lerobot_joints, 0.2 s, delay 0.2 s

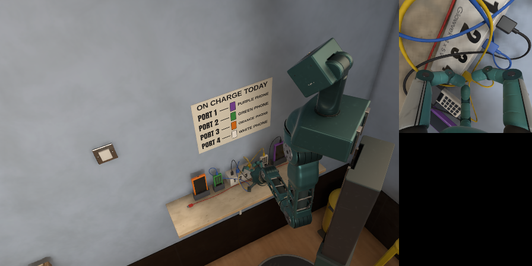R joints 40 -12 102 4 -62 -9, 406 -245 70, 79 -50 -36, 31 -19 93, 19, tips 0 -10 129, 19 11 136, -18 11 136. Torso joints 817. Base. Camera -116 713 1285, 51 -57 -65, -81 -58 -12
{"j1.pos": 40.4, "j2.pos": -12.0, "j3.pos": 102.4, "j4.pos": 3.9, "j5.pos": -62.1, "j6.pos": -9.2, "grip.pos": 13, "thumb_x.pos": 0.0, "thumb_y.pos": -9.9, "thumb_z.pos": 128.8, "index_x.pos": 18.8, "index_y.pos": 10.8, "index_z.pos": 136.0, "middle_x.pos": -18.4, "middle_y.pos": 10.6, "middle_z.pos": 136.0, "t1.pos": 817.0, "forward.pos": 0.0, "left.pos": 0.0, "turn_left.pos": 0.0}

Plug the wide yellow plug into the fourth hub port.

{"j1.pos": 40.3, "j2.pos": -11.3, "j3.pos": 100.9, "j4.pos": 4.0, "j5.pos": -60.6, "j6.pos": -9.2, "grip.pos": 26, "thumb_x.pos": 0.0, "thumb_y.pos": -36.6, "thumb_z.pos": 138.8, "index_x.pos": 21.1, "index_y.pos": 12.3, "index_z.pos": 136.6, "middle_x.pos": -20.6, "middle_y.pos": 12.0, "middle_z.pos": 135.7, "t1.pos": 816.4, "forward.pos": 0.2, "left.pos": 0.0, "turn_left.pos": 0.0}
